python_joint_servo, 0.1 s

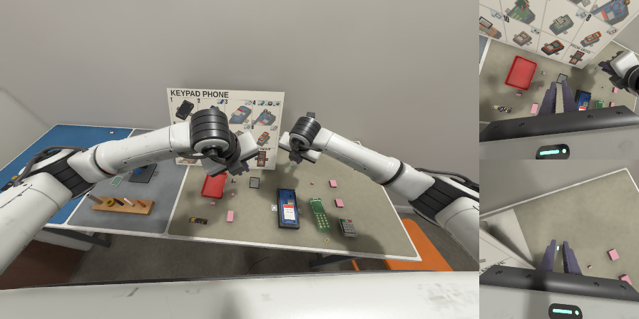R joints 51 36 -63 98 -146 94 87, 541 -246 43, 35 -25 -90, -59 -81 0, 18. L joints 65 20 -73 115 -128 92 106, 431 -21 141, 33 -23 -91, 28 -90 33, 14. Torso joints 379. Base. Head -2 52. Camera 145 -2 558, 62 -2 -79, -3 -100 0
right.servo_j([0.882, 0.631, -1.103, 1.708, -2.548, 1.637, 1.525])
right.gripper.move(0.018)
left.servo_j([1.128, 0.345, -1.275, 2.013, -2.237, 1.604, 1.845])
left.gripper.move(0.014)
torso.move(0.379)
base.move(0.000, 0.000, 0.000)
head.move(-0.033, 0.907)

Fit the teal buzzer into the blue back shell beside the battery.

right.servo_j([0.875, 0.630, -1.107, 1.700, -2.554, 1.625, 1.524])
head.move(-0.031, 0.907)
